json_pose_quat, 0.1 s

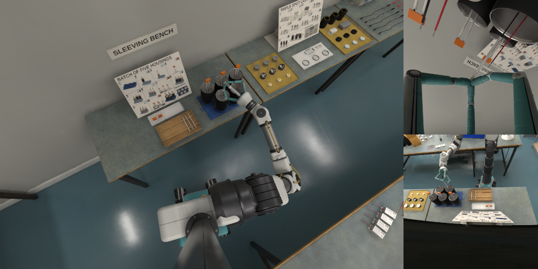R 656 -298 279, 86 50 8, -50 86 -3, 0, tips 0 -7 166, 5 4 167, -5 4 168. Base. Camera 33 -24 1158, 35 -8 -93, -24 -97 0
{"arm": {"position": [0.656, -0.298, 0.279], "rotation": [0.710, -0.188, 0.654, 0.181], "gripper": 0.000, "thumb": [0.000, -0.007, 0.166], "index": [0.005, 0.004, 0.167], "middle": [-0.005, 0.004, 0.168]}, "base": [0.000, 0.000, 0.000]}

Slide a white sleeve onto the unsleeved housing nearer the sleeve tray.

{"arm": {"position": [0.656, -0.297, 0.238], "rotation": [0.711, -0.192, 0.651, 0.185], "thumb": [0.000, -0.004, 0.165], "index": [0.002, 0.001, 0.165], "middle": [-0.002, 0.001, 0.164]}}
